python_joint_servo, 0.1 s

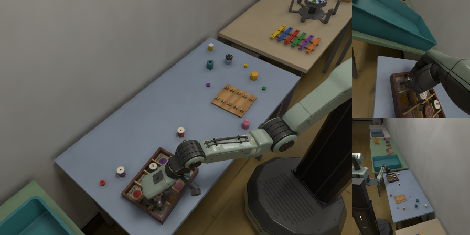R joints 4 42 69 -5 -74 7, 833 -45 86, -1 0 -100, 98 -19 -1, 4, tips 20 41 148, 21 72 150, 8 54 76, -14 52 68. Torso joints 615. Base. Camera 916 355 1025, -25 -59 -77, -90 43 -4
arm.servo_j([0.064, 0.730, 1.202, -0.085, -1.300, 0.123])
arm.gripper.move(0.004)
arm.move_thumb(0.020, 0.041, 0.148)
arm.move_index(0.021, 0.072, 0.150)
arm.move_middle(0.008, 0.054, 0.076)
arm.move_ring(-0.014, 0.052, 0.068)
torso.move(0.615)
base.move(0.000, 0.000, 0.000)

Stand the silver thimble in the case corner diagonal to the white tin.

arm.servo_j([0.062, 0.721, 1.183, -0.086, -1.263, 0.129])
arm.gripper.move(0.000)
arm.move_thumb(0.022, 0.050, 0.146)
arm.move_index(0.022, 0.063, 0.147)
